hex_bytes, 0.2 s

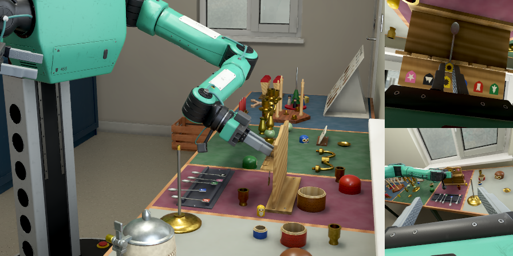R -352 202 1239, 96 23 17, 14 12 -98, 110. L 188 438 1357, 83 50 -24, 27 0 96, 15. Camera 566, 0 27 96, 100 1 0

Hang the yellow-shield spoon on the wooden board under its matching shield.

8008008008008008000008077FD809800800800BA7
